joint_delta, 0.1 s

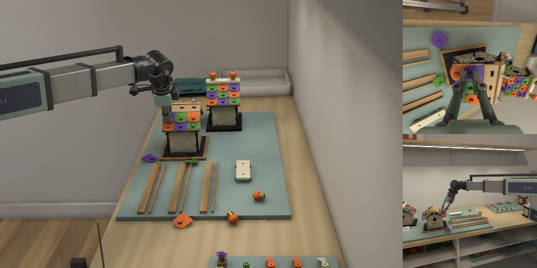R joints 44 88 111 111 22 -67 -138, 649 -477 163, 49 -1 -87, 87 -2 49, 11. Torso joints 700. Base. Camera -976 -720 730, 93 8 -36, 6 -100 -5

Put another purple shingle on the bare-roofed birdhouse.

R499499500500500501500515 B500500500
